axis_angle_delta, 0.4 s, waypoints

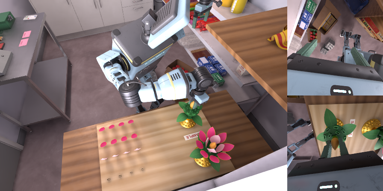R 542 -78 193, 0 -1 -100, 97 -24 0, 24. L 212 362 341, 0 0 -100, 0 -100 0, 110. Base. Camera 737 -523 890, -49 34 -81, 65 76 -7

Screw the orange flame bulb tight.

right position: 0.1 0.1 -0.3; rotation: 0.00 0.00 -1.00 48.1; gripper: 2.0
left position: 0.1 0.0 0.0
base: 0.0 0.1 0.0
